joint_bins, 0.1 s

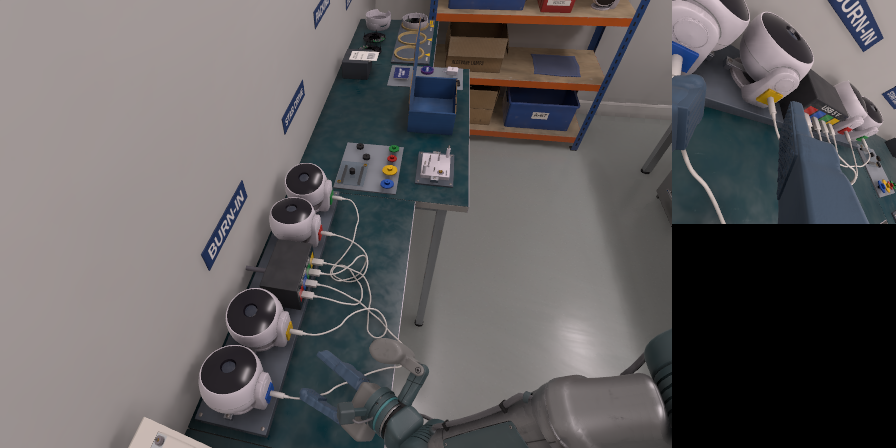R joints -16 23 129 48 -55 128, 643 15 132, 89 -38 -26, -21 -84 50, 60. Torso joints 27. Base. Camera 463 276 866, 30 -59 -75, -92 -39 -6

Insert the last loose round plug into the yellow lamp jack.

121 124 130 143 126 122 170 128 128 128 128
